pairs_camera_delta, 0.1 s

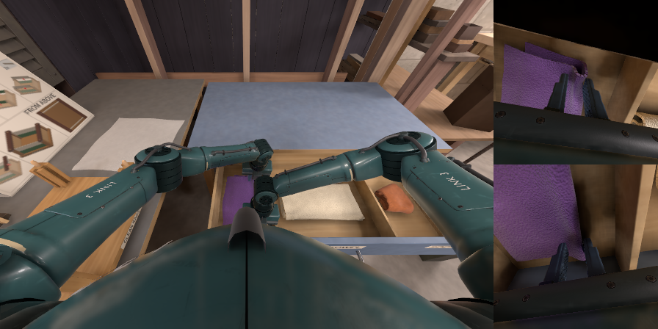R 35 226 575, -7 75 65, 100 5 5, 24. L 29 60 714, -9 50 86, 100 6 7, 24. Base. Head 0 50. Camera 1241, 0 -64 -77

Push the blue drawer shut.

R: position x=+12 y=-17 z=-19 rotation rx=+0.0 ry=+0.0 rz=+0.1 | L: position x=+13 y=-16 z=-19 | base forward=+0 left=+0 turn_left=+0.0
